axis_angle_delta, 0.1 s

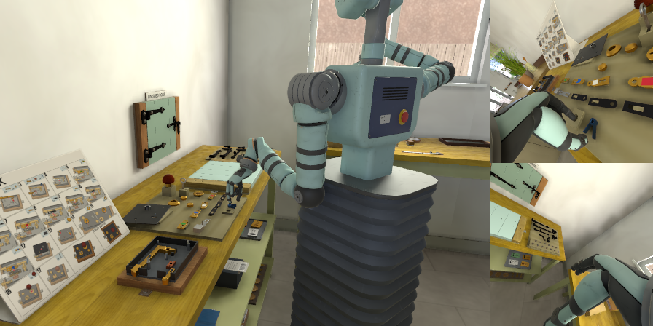R 366 -425 415, 0 0 -100, 100 0 0, 81, tips 13 -10 103, 18 89 104, 3 90 105. L 281 298 35, -2 7 -100, 25 -97 -7, 18, tips 13 -17 105, 13 -59 105, 5 -37 62. Base. Camera -632 953 478, 77 -59 -27, -60 -80 2

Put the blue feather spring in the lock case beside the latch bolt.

right position: 0.0 0.0 0.0; rotation: -0.69 0.73 -0.02 0.1
left position: 0.0 0.0 -0.1; rotation: 0.40 -0.47 0.79 0.1; gripper: 0.5; thumb: 0.0 -1.0 0.0; index: 0.1 1.1 0.0; middle: 0.0 0.0 0.0
base: 0.0 0.0 0.0
